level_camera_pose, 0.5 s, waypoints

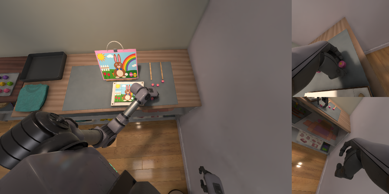R 314 733 -199, 0 100 1, 17 -1 99, 13, tips 16 27 109, 23 66 109, 5 44 74, -11 40 66, -27 38 59. L 51 807 303, 0 100 0, -96 0 -28, 33, tips 15 -23 124, 23 -71 125, 5 -71 126, -11 -40 66, -27 -38 59. Base. Head 41 69. Camera 828, 0 93 36, 100 0 0
R578683200500600501517499599013t500500500i500500500m500500500r500500500l500500500 L513702326500600500404500472033t500500500i500500500m500500500r500500500l500500500 B500500500 E500500

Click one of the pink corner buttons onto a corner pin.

L513702326500600500404500472025t500495500i500505500m500504499 E499500
